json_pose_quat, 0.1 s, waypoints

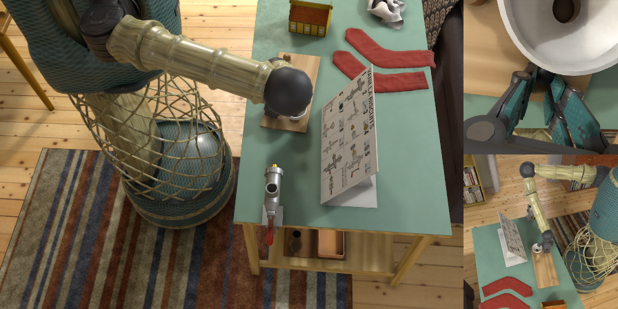R 492 -68 30, -7 2 -100, -30 -95 0, 20. Base. Camera 568 -1109 1489, -12 50 -86, 99 9 -9
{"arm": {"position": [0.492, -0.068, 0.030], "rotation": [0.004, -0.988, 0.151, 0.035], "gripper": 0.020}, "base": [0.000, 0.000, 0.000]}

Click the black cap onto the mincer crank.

{"arm": {"position": [0.492, -0.068, 0.044], "gripper": 0.000}, "base": [0.000, 0.000, 0.001]}
